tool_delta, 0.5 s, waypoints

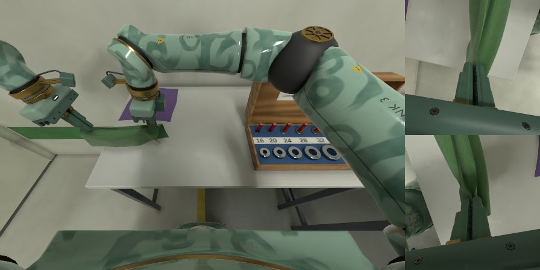R -157 327 272, -14 99 -2, -3 1 100, 3. L -361 327 266, 22 98 0, 2 0 -100, 3. Base. Head 0 54. Camera 480, 0 81 58, 100 0 0

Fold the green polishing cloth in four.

R500500500499501501501 L500500500500501501502 B500501500 E500500
